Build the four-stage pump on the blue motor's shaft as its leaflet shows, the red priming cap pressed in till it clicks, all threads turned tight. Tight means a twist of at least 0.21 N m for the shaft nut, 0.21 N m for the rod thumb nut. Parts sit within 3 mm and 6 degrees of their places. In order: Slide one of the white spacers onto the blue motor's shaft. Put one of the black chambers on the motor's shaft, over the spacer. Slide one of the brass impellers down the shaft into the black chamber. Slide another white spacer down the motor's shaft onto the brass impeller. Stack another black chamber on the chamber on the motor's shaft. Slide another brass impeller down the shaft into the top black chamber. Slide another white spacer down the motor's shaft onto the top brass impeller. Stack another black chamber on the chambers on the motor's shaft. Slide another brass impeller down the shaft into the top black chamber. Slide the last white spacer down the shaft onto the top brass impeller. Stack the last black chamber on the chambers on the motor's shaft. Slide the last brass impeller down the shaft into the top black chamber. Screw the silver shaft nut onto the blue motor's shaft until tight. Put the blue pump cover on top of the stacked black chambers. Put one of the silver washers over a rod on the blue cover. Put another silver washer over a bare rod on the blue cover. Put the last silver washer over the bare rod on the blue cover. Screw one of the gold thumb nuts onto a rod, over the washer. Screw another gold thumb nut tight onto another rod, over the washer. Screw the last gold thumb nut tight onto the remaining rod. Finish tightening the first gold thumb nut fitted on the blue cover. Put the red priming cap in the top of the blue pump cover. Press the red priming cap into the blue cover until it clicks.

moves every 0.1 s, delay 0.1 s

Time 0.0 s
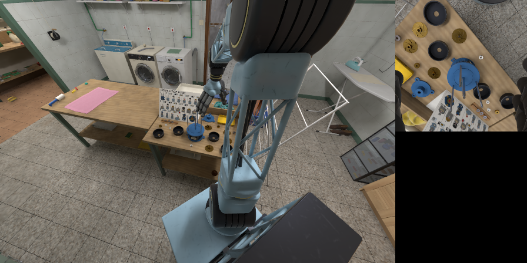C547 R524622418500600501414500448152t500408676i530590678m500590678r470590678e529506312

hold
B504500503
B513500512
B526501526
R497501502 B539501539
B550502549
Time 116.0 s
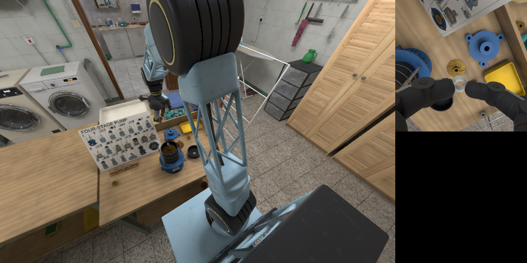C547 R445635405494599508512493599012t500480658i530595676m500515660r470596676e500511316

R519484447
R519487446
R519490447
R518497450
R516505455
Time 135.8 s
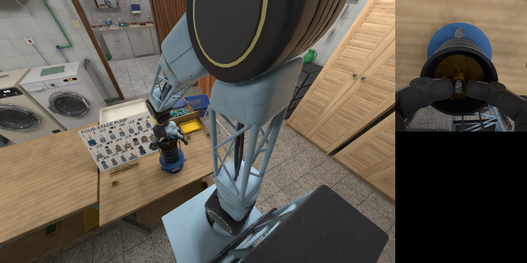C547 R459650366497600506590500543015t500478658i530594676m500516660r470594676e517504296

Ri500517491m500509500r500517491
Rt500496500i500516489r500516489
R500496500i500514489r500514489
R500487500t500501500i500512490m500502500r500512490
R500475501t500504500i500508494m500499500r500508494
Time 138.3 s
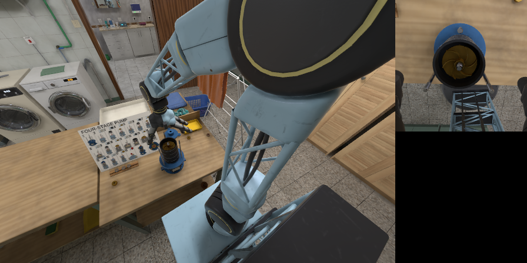C547 R460631366497600506590500543152t500409676i530625657m500589679r470625657e527503288

R521501522499491500500t500510499m500490499
R530509531499488499500t500510499m500490499
R535517537499487499500t500509499m500490499
R536520538499486500500t500507500m500490500
R536522537500486500500t500507500m500489500
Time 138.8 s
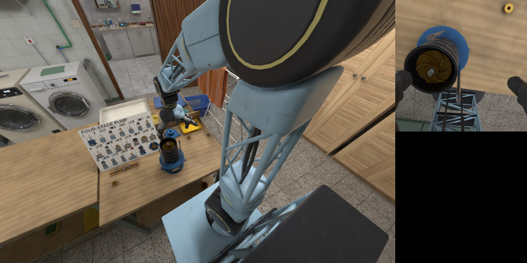C547 R470634378497600504582500557130t500422676i530625657m500574678r470625657e524503292

R536524537500486499500t500507500m500489500
R536525537500486499500t500507500m500488500
R534526537500486499500t500508500m500489500
R535528536500486499500t500508500m500488500
R534529534501486499500t500509500m500488500
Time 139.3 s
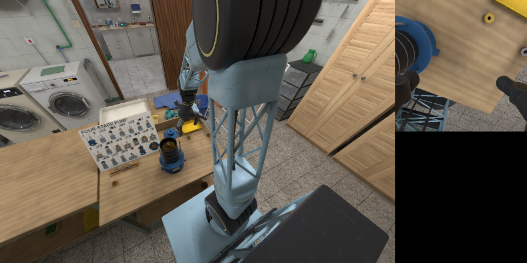C547 R488646397497600501566501575103t500431676i530625657m500558678r470625657e515506308

R533530534501486499500t500509500m500488500
R532531533501486499500t500509499m500488500
R531532533500486499500t500509500m500488500
R531535533500486499500t500509500m500488500
R530536532500486500500t500509500m500495500
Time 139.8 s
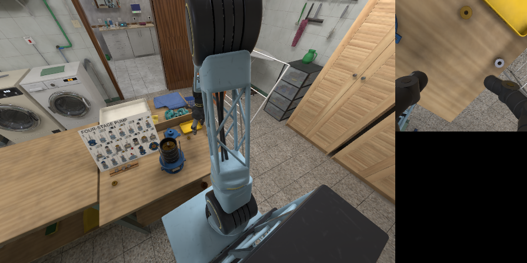C547 R505662414498600500545501589074t500443676i530625657m500540678r470625657e511513330

R528538530501485500500t500510500m500495500
R526541527501486499500t500511500m500496500
R523543524501486499500t500512500
R518542519501487499500t500512500
R513538513501489499500t500501500m500498500
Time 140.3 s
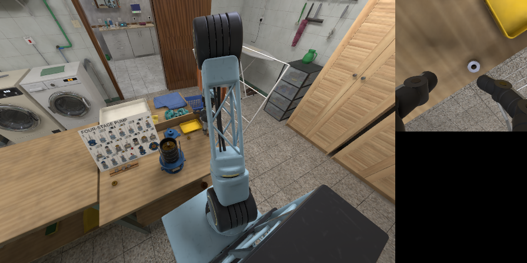C547 R518681428499600499521501598052t500457676i530625657m500531678r470625657e514525353

R507529507501492500500t500504499i500498502m500492498r500497502
R502520503501495500500t500502500i500500499m500500501r500501500
R501509501t500505500m500502501r500501499
Rt500505500m500504501
Rt500503500i500502498m500497499r500500501
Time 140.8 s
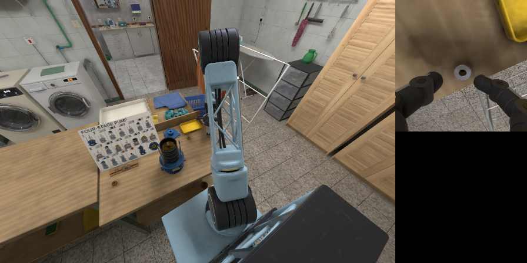C547 R522695432500600500508500600042t500464676i530621660m500530678r470624657e516533364

Rt500502500i500505496m500501500r500501500
Rm500501500
R500504500t500501500
R502512500
R502518501t500503500m500496500
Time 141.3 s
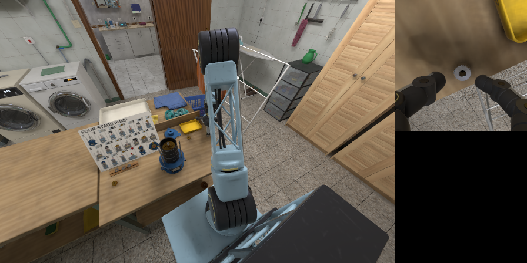C547 R522695433500600500509500600040t500467676i530624657m500530678r470625657e516533364

R501518501t500507500m500492500
R500513500t500510500m500489500
Rt500511500m500488500
R501502500t500512500m500495500
Rt500501499m500498499
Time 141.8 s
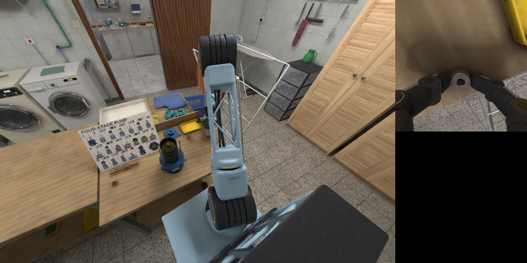C547 R523702433500600500509500600023t500475676i530625657m500521678r470625657e516537368

Rt500503498i500498502m500493497r500497502
R500500500t500505497i500494505m500486495r500493506
R499493498t500509497i500493506m500484494r500493506
R496484496i500492506r500492506
R489473488t500510497i500492506m500485495r500492506
